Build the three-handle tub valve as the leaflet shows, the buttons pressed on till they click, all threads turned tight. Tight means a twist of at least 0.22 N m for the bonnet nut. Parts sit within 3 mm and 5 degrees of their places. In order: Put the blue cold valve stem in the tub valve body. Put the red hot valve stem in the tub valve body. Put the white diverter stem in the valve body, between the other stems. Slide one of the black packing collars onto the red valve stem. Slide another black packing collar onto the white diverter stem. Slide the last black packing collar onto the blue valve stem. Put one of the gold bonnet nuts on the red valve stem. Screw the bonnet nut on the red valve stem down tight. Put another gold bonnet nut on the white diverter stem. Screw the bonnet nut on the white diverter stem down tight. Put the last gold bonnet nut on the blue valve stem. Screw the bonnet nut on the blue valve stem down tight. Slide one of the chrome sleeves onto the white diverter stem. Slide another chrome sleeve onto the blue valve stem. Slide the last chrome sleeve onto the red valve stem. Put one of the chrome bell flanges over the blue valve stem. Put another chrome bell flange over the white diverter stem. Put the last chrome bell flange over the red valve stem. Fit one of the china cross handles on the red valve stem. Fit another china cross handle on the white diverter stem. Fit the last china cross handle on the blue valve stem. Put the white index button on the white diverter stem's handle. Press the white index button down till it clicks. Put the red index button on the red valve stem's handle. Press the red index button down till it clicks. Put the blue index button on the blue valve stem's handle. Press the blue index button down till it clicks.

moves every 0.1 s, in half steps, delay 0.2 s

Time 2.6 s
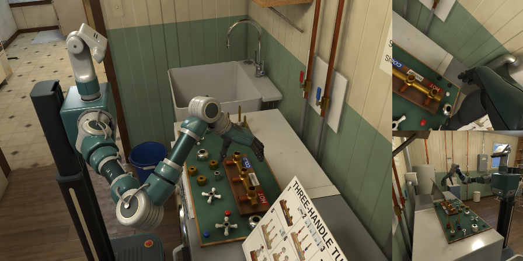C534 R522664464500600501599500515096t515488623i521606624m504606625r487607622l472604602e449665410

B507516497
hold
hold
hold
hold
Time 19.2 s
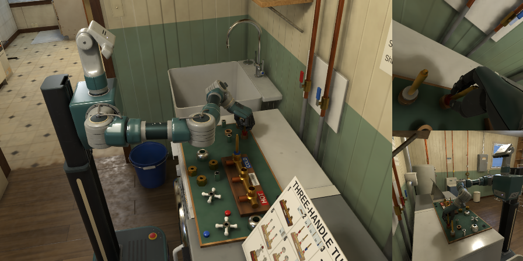C534 R538709572508600499598492480008t515535625i524557625m506559626r490540566l479539560e490660495

Rt500501499i500498499m500499499
Rt500506498i499497499m500498498r500500499l500500499
Rt501512496i498495498m500495497r500500497l500500497
Rt501515494i498493497m500493496
R498496502r500500497l501500497
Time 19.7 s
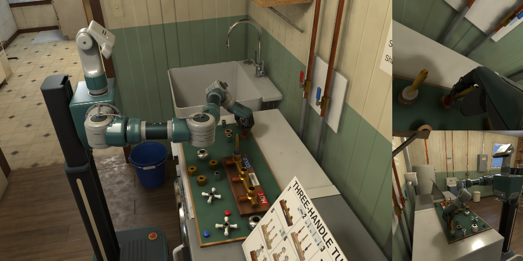C534 R538709572508600499598492480003t515537625i524554626m506557625r490540566l479539559e490660495

R498486502t501514495i499493497m499492496r500500497l501501498
R498472502m499492497l501501498
R498458502r500500497l500500498
R496446497m500491496l500500498
R496432489r500501497l500500498
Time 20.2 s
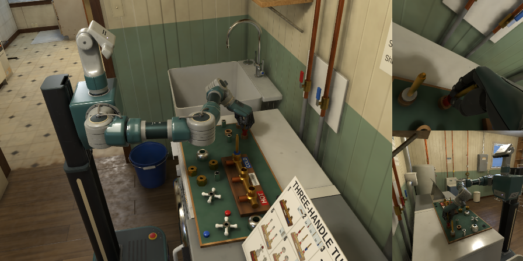C534 R538706572508600499598492480000t515540624i524552625m506557625r490540561l479540555e491658495

R496420475e501468482
R495418451i498496499r500501498l500501498
R495426428
R494442410r500501498l500501498
R491454401
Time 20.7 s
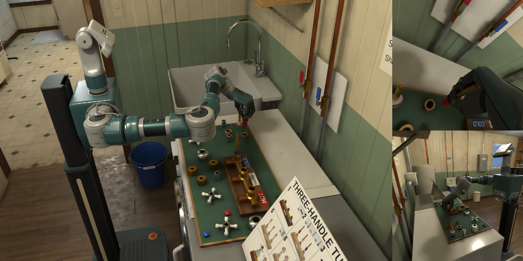C534 R537688565508600499598492480000t515540624i524552625m506557626r490541558l478541552e491651490

R492468396
R492476394i499495498r499501499
R492484394
R490490393498502502500
R490494391
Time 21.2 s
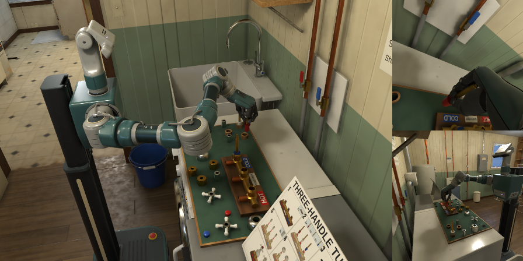C534 R536679539509600499598491480000t515540624i524552625m506557626r490542556l478542551e486646467

R490496391
R490500391500500500500
R490502391
R492504392
R492506392
